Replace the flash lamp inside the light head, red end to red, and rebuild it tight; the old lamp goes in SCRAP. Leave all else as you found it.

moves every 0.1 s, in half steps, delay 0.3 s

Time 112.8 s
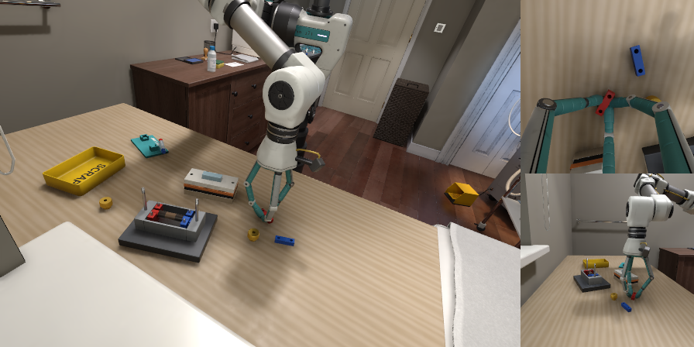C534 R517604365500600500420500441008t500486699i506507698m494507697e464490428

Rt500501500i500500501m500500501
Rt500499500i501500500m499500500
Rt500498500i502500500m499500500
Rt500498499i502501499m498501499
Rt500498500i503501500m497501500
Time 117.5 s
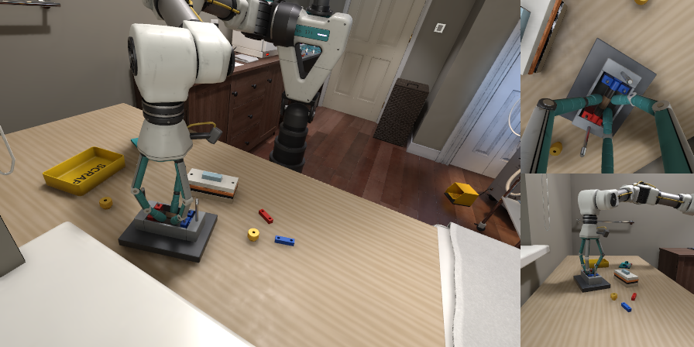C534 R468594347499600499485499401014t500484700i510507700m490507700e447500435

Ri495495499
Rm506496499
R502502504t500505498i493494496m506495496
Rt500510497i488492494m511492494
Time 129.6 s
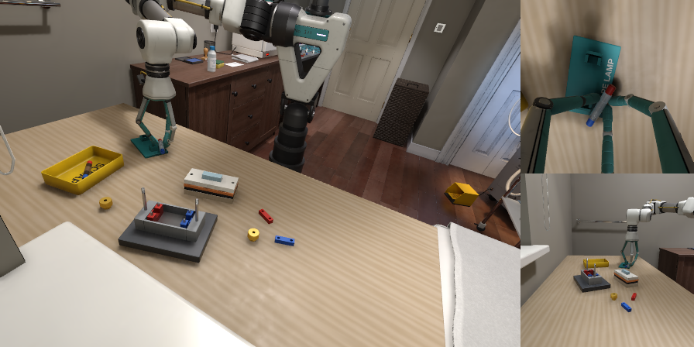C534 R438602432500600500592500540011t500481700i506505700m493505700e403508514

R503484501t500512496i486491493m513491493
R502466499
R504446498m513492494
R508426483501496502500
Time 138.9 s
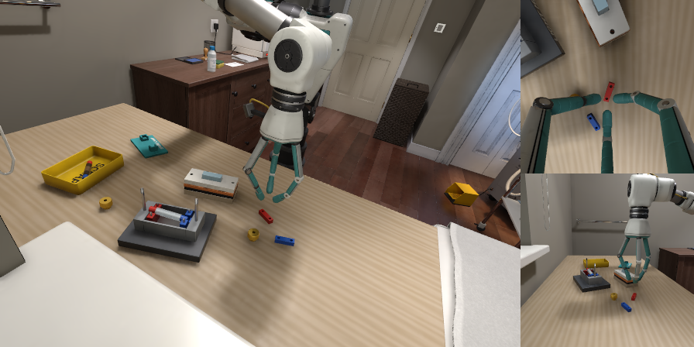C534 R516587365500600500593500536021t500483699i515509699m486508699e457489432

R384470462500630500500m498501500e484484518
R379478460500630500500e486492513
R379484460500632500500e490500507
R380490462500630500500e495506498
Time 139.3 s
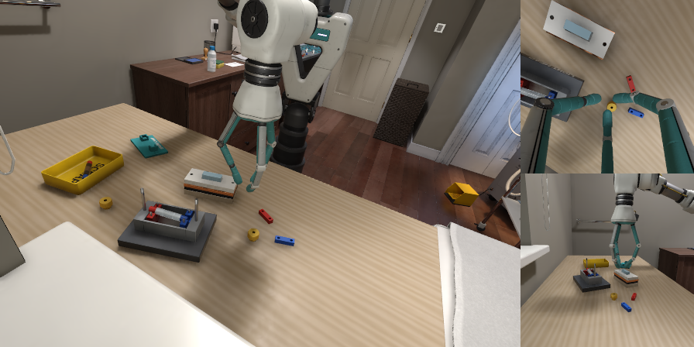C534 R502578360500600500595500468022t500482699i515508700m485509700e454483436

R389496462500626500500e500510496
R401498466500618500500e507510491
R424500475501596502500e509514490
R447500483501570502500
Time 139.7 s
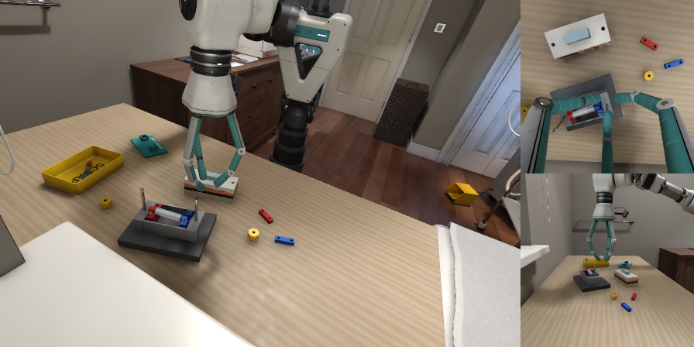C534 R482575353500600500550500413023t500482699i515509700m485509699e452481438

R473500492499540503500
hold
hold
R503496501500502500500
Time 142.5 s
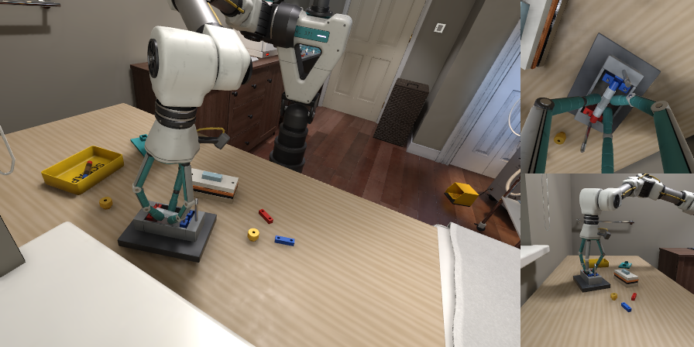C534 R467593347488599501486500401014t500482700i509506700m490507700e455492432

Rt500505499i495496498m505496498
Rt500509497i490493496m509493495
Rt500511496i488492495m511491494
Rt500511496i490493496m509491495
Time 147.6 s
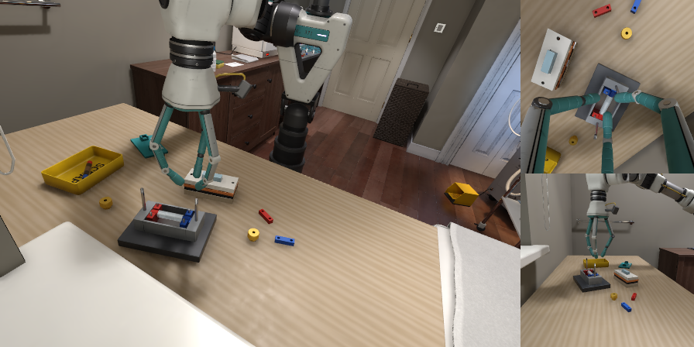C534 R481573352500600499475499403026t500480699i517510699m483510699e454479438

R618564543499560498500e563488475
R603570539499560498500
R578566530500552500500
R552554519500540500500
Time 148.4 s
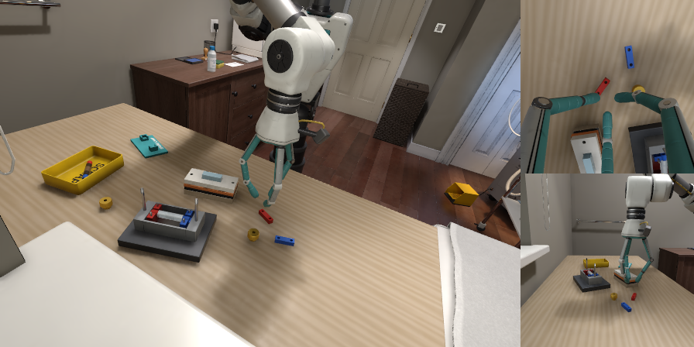C534 R515591365499600500424499436027t500480699i517510699m483510699e472473433

R503500501500502500500
R501498502
hold
R503498501
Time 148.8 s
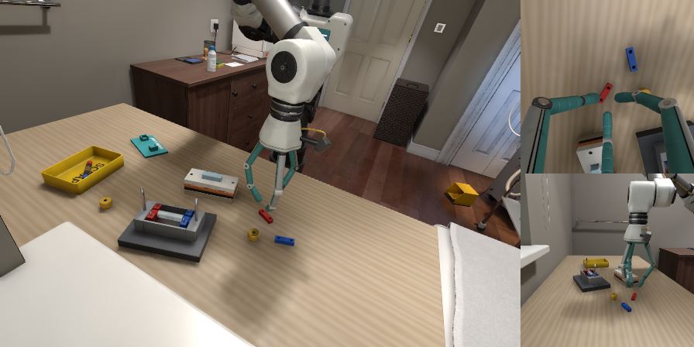C534 R517593365500600500420499440027t500480699i517510699m483510699e473474432

R503508501
R503520501
R503538503502500499500e505524487
R503550501
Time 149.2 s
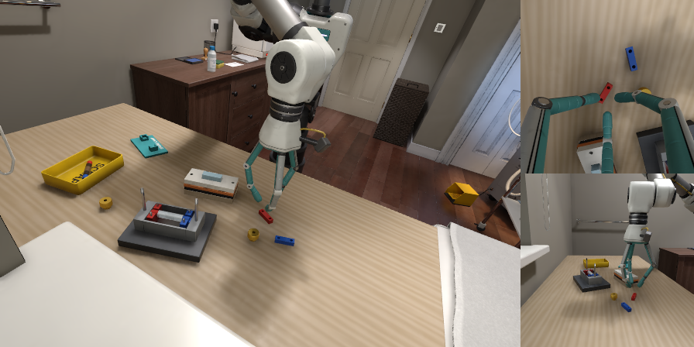C534 R517593365500600500419500441027t500480699i517510699m483510699e473474432

R503548501
R503540501t500503500i498499500m502499500e493534488
Rt500505500i496498500m504498500e488528492
R503512501t500505500i496498500m503498500
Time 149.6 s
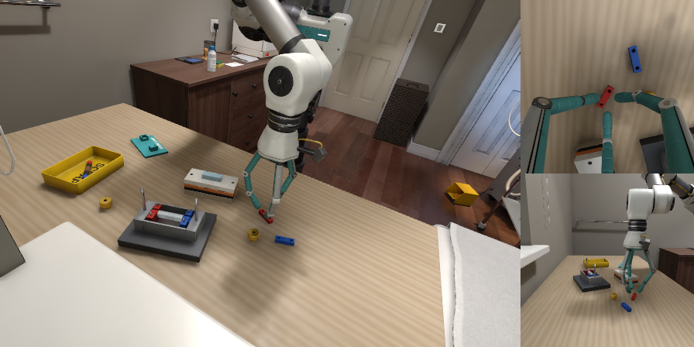C534 R517600365500600501419500441027t500480699i517510699m483510699e473476430

Rt500505500i496498500m503497500
Rt500501500i496497500m503497500
Rt500499500i501500500m504497500
Ri501500500m504497500
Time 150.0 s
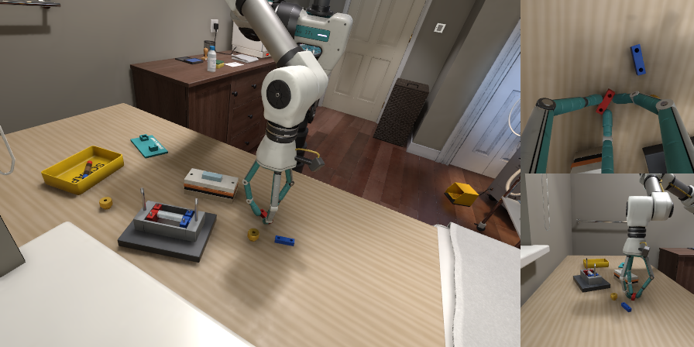C534 R517604365500600501419500441018t500485700i513508699m486508699e473480429

Rt500503499i498498499m501499499
Rt500509497i492495497m505497497
Rt500512496i487492495m510494495
Rm510492496
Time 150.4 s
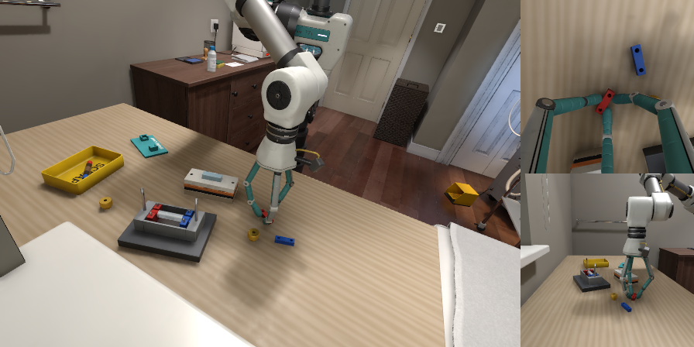C534 R517604365500600501419500441016t500484700i513508699m489507700e473481428

R503492501500502500500i494492498m506492498
R501482502500506500500i499493499m502492498
R498462501500512500500i499492499
R493440499498520501500
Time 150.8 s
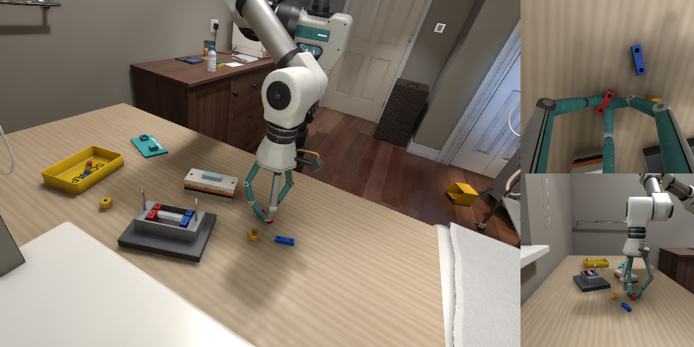C534 R517604365500600501419500441008t500486699i505506697m494506697e473481428

R479416496498528501500i494494497m506494497e489454526
R459398491500532500500e479452533
R437396485500536500500e469458535
R415404479502536499500e452480531
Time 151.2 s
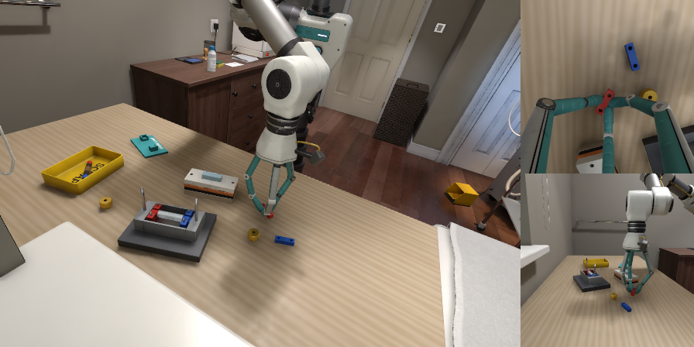C534 R516598365500600500415500447008t500486699i506506698m494506697e472478430

R398420474500538500500e442498527
R384436471501538502500e442510522
R376452470501538502500e445518519
R372466469501538502500e438538513
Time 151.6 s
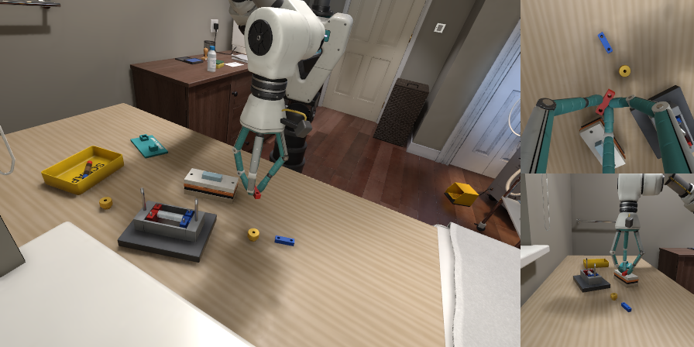C534 R505582362500600500406500465008t500486699i505506698m494506697e467471436

R369480468500538500500e445542508
R368490469500538500500
R375496471500536500500
R389500473501534502500e474546496
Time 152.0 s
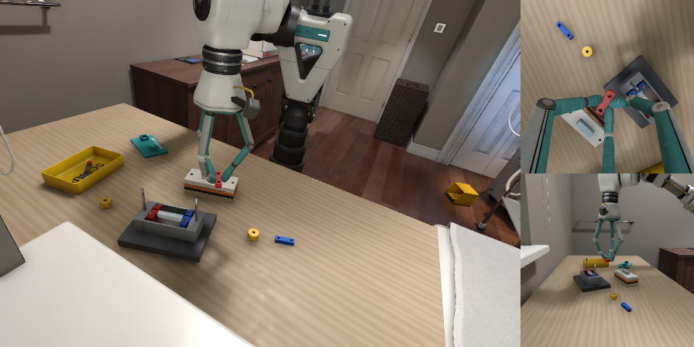C534 R486575357500600500401500485008t500486699i505506698m494506697e457472439

R411502479501530502500e476548495
R435504484499524503500e482538494
R459502491499516503500e490524498
R481500497e496516495
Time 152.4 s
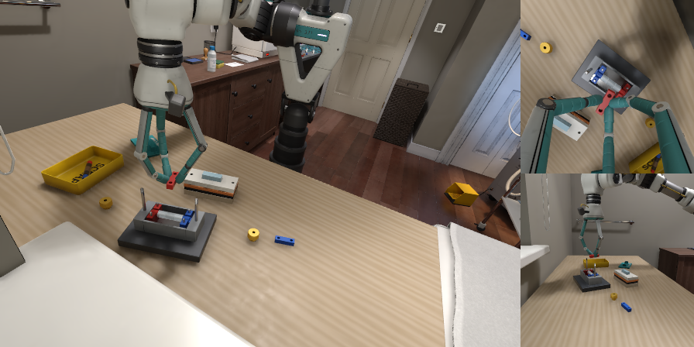C534 R466575351501600501400501505008t500486699i505506698m494506697e451479440

Ri495492497m505493497
hold
hold
hold
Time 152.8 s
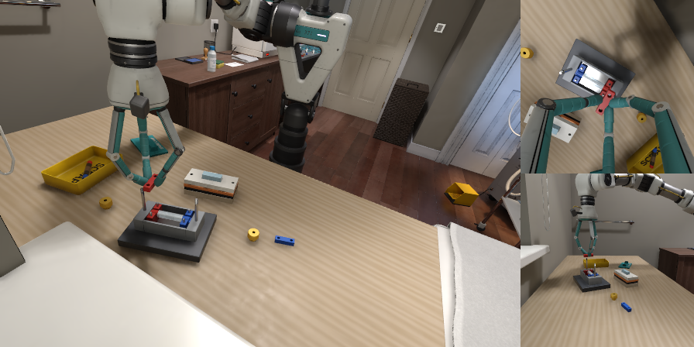C534 R459575349500600500401500514008t500486699i505506698m494506697e448483440

hold
hold
R503496501
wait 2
R505502502500502500500
R507512501
R507532501
R504548500
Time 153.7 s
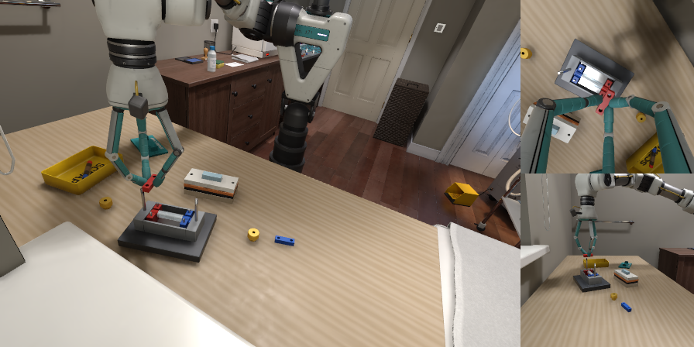C534 R458575349500600500401500514007t500486699i505506698m494506697e448483439

R503556501
R503554501m504492498
R503544501
R503534501e503518492
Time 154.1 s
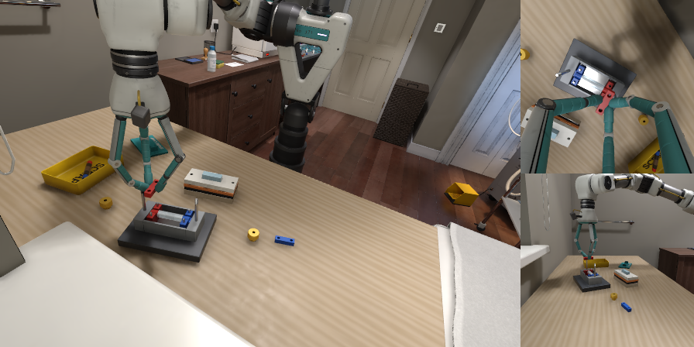C534 R459579349500600500401500515007t500486699i505506698m494506697e448485439

R503526501i494494497m506494497
R503518503
R503510503
hold
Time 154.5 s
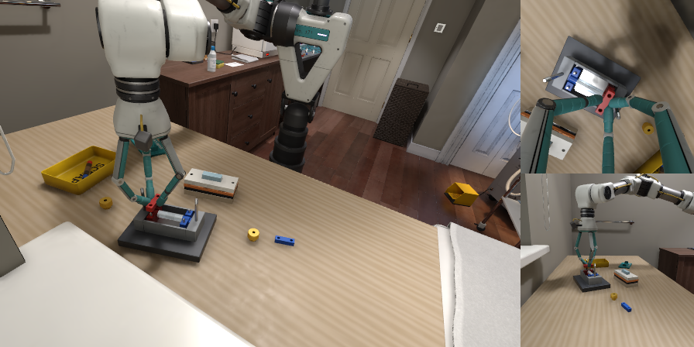C534 R459588349500600500401500515007t500486699i505506698m494506698e448489437

hold
hold
R503498501
hold
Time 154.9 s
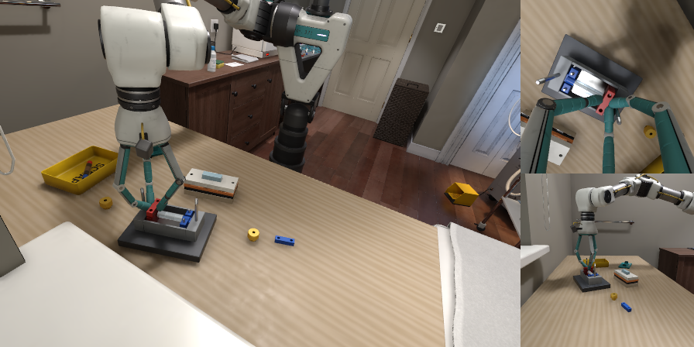C534 R459590349500600500401500515008t500486699i505506698m495506697e448490437

Rt500505499i497496499m503496499
Rt500501500i500500501m501500500
Rt500499500i501500500m499500500
Rt500499500i501501500m498501500
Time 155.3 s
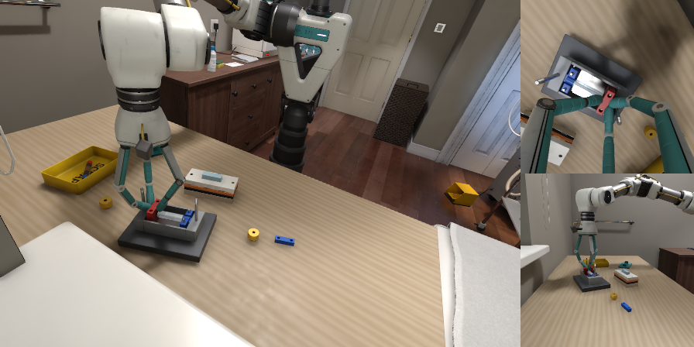C534 R459590349500600500401500515008t500486699i505506698m494506697e448490437

Rt500498499i502501499
Rt500497500i503501500m497501500
Rt500495500i508502501m492502501
Rt500497500i508502501m492502501
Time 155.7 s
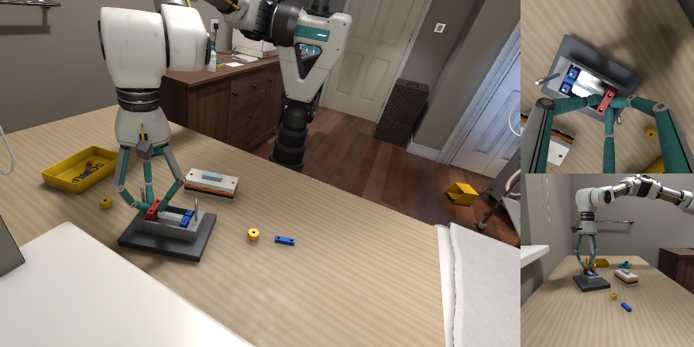C534 R459590349500600500401500515011t500484699i506508698m493508698e448490437

Rt500499500m494501501
Ri503500501m497500501
R503492501i502500501
R503482501m499500500
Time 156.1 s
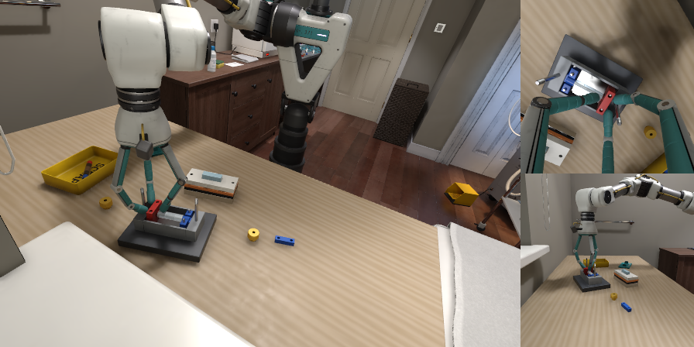C534 R459590349500600500401500515024t500480699i514510699m486510699e448490437

R503462501
R503436501
R510410502
R522392501500496500500e515456511
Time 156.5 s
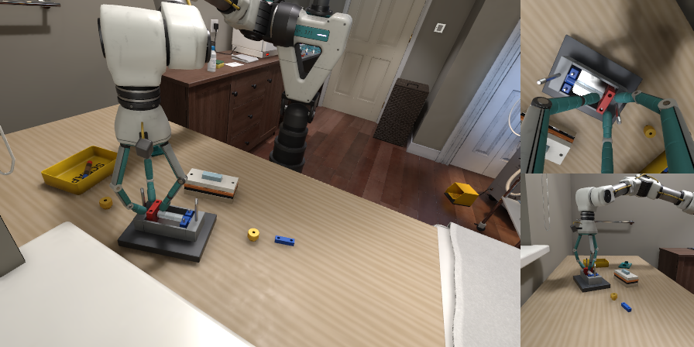C534 R459589349500600500401500515026t500480699i517510700m483510699e448490437

R552400500500484500500
R590434497500464500500
R621474494500444500500
R636508493500426500500e543510469
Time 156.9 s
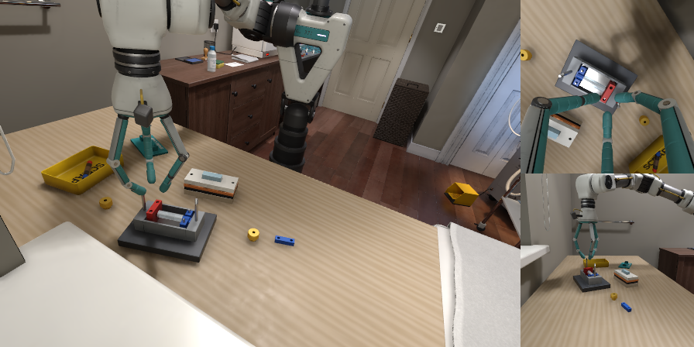C534 R460576349500600500401500514026t500480699i517510700m483510699e448484439

R640528493500416500500e550520459
R641540495500410500500
R639548495500408500500
R636552493500408500500
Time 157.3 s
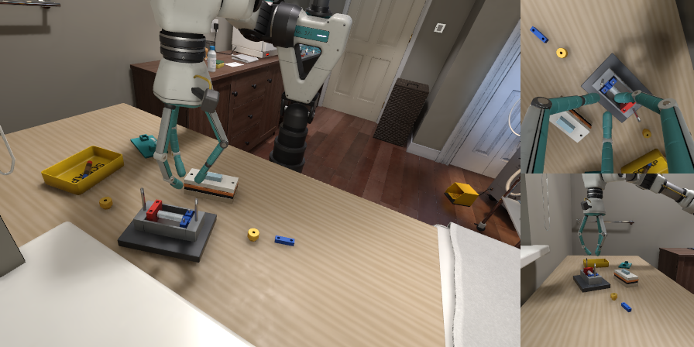C534 R479571348500600500401500483026t500480699i517510700m483510699e454481437

R634554493500408500500e561550455
R635558495499408498500e565550458
R628558496499408498500e564550462
R616556497499412498500
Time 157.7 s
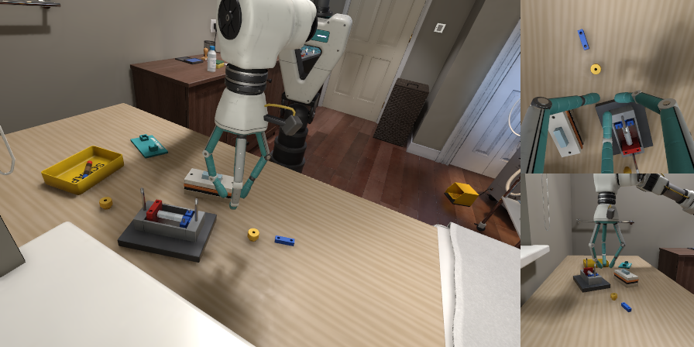C534 R500579348500600500422500437026t500480699i517510700m483510699e462486430

R596546496497422499500
R570534496498440501500
R545520498498460501500
hold
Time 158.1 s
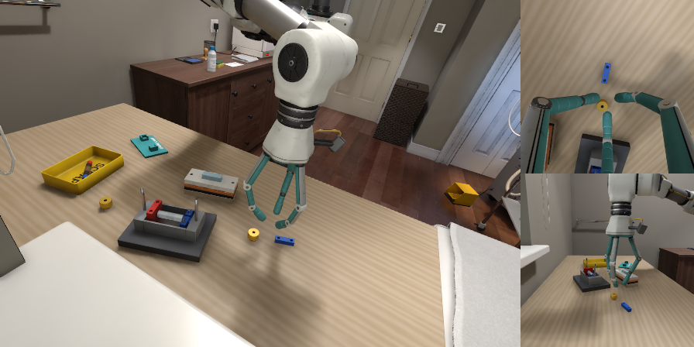C534 R520589347500600501463501407026t500480699i517510700m483510699e473493424

hold
hold
hold
hold
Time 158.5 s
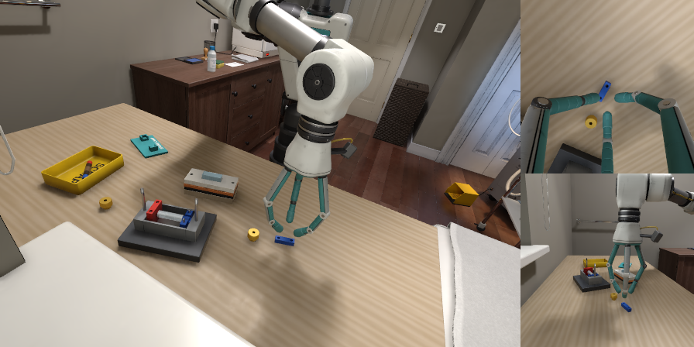C534 R527592346500600500484500401026t500480699i517510700m483510699e478498422

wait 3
R501500502
hold
hold
R502508506500498500500
R503520507502496499500
R504542509
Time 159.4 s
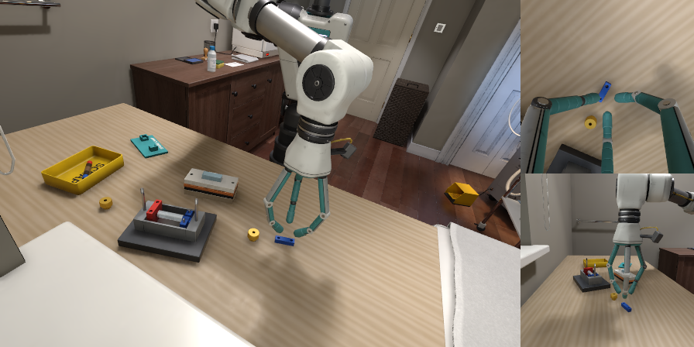C534 R527593347500600500485500401026t500480699i517510700m483510699e478498422

R503556507500496500500e506528493
R502554506e506528493
R502542504t500502501i497498500m502499501
R503526503t500504501i495497500m503498501
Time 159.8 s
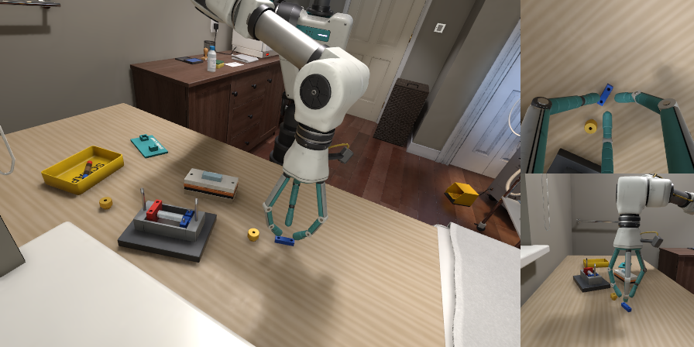C534 R527597347500600501486501401026t500480699i517510700m483510699e477500421

Rt500505500m504497500
R503504501t500506500i495497500m505497500
Rt500506500i495497500m505497500
Rt500501500i500499500m505497500
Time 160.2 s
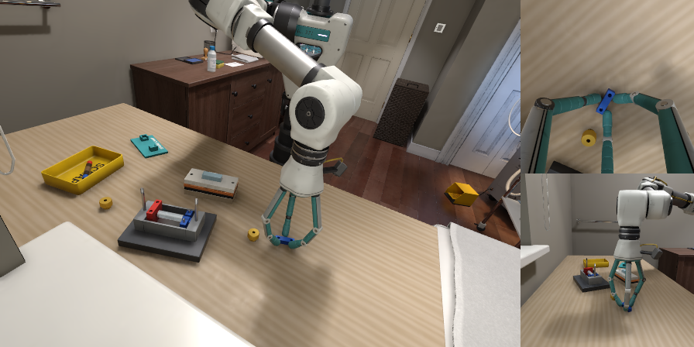C534 R527604348500600500487500401020t500483700i513508700m485509700e478503421

Rt500500499m506496499
Rm506495499
Rm506495499
Rm506496499
Rt500503499i497499499m503497498
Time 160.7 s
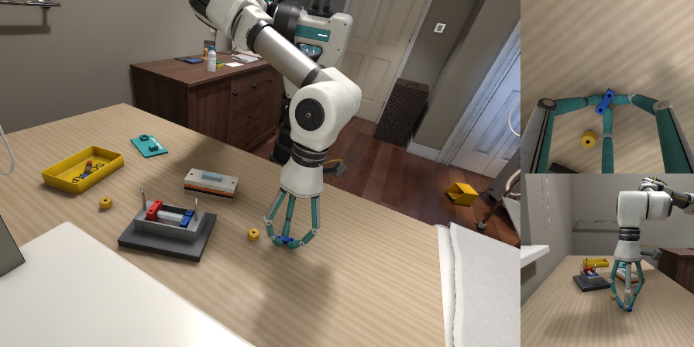C534 R527604348500600500487500401014t500484700i512507700m491506700e478504421

R501494502500496500500t500507498i492496497m508494496
R498484501500488500500t500511496i487493495m513491494
R487468501500472500500t500512496
R472448501500452500500i493494497m510491495
